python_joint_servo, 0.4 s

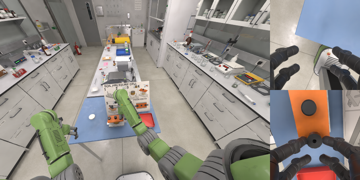R joints -27 25 18 73 115 154 149, 528 33 97, 0 0 -100, 99 -12 0, 24, tips 18 -20 147, 18 20 146, -18 15 146, -18 -15 146. L joints 33 -26 80 57 122 145 -162, 399 408 109, 0 0 -100, 33 -94 0, 56, tips 18 37 147, 18 -36 146, -18 -36 146, -18 36 146. Torso joints 768. Base. Camera 116 -9 771, 73 -9 -68, -12 -99 0
right.servo_j([-0.476, 0.429, 0.315, 1.266, 2.005, 2.687, 2.597])
right.gripper.move(0.024)
right.move_thumb(0.018, -0.020, 0.147)
right.move_index(0.018, 0.020, 0.146)
right.move_middle(-0.018, 0.015, 0.146)
right.move_ring(-0.018, -0.015, 0.146)
left.servo_j([0.584, -0.453, 1.394, 1.003, 2.129, 2.539, -2.835])
left.gripper.move(0.056)
left.move_thumb(0.018, 0.037, 0.147)
left.move_index(0.018, -0.036, 0.146)
left.move_middle(-0.018, -0.036, 0.146)
left.move_ring(-0.018, 0.036, 0.146)
torso.move(0.768)
base.move(0.000, 0.000, 0.000)

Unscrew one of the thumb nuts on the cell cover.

right.servo_j([-0.479, 0.433, 0.288, 1.295, 1.986, 2.709, 2.774])
right.gripper.move(0.005)
right.move_thumb(0.018, 0.015, 0.128)
right.move_index(0.018, -0.025, 0.118)
right.move_middle(-0.018, -0.028, 0.116)
right.move_ring(-0.018, 0.028, 0.116)
left.gripper.move(0.057)
left.move_thumb(0.018, 0.036, 0.146)
